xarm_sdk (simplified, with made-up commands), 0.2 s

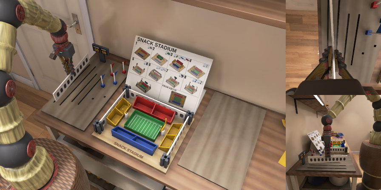R 551 278 128, 0 0 -100, 14 -99 0, 5. Base. Camera -91 -569 1085, 55 34 -76, 51 -86 -1
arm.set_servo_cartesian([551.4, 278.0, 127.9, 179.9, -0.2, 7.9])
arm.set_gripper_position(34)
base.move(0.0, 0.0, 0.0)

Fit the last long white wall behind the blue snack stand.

arm.set_servo_cartesian([536.0, 230.8, 147.8, 180.1, 0.3, 15.7])
arm.set_gripper_position(0)
